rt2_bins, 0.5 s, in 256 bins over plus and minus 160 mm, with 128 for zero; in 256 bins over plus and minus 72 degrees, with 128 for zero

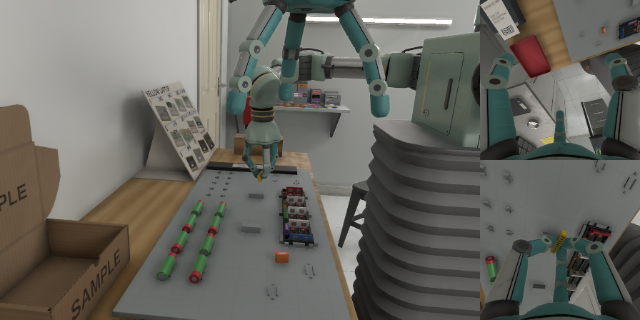R 475 -117 72, -4 -7 -100, -97 25 2, 5, tips 0 -13 146, 6 7 143, -6 7 144. L 424 424 334, 0 0 -100, 17 -99 0, 142, tips 0 82 147, 71 -41 147, -71 -41 147. Base. Camera 450 828 376, 9 -96 -27, -99 -10 3

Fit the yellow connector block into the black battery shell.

0 85 181 119 125 139 147 255 128 126 129 130 129 129 126 129 129 128 128 128 128 128 128 0 128 128 128 128 128 128 128 128 128 128 128 128
